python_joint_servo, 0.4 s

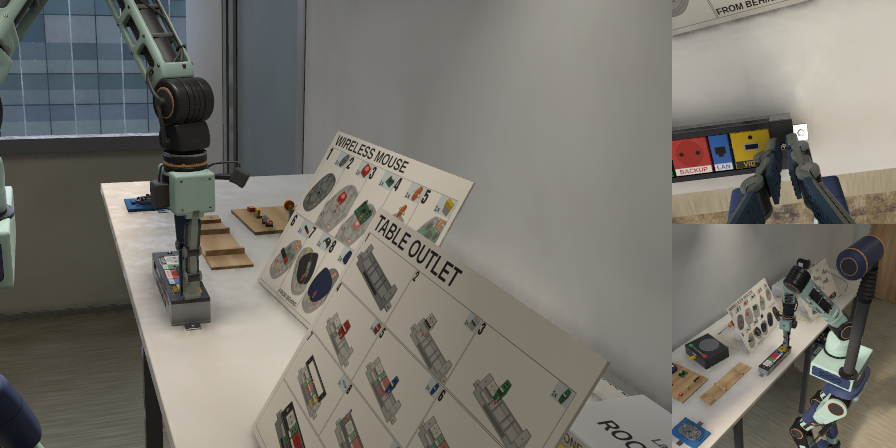R joints -52 40 -65 138 63 40 110, 347 -32 62, 1 -1 -100, 12 -99 1, 9. Torso joints 376. Base. Camera 142 -1212 502, 34 90 -27, 94 -34 3
arm.servo_j([-0.899, 0.701, -1.130, 2.417, 1.101, 0.703, 1.928])
arm.gripper.move(0.009)
torso.move(0.376)
base.move(0.000, 0.000, 0.000)

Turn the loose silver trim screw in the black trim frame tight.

arm.servo_j([-0.811, 0.594, -1.013, 2.414, 0.962, 0.603, 1.379])
arm.gripper.move(0.024)
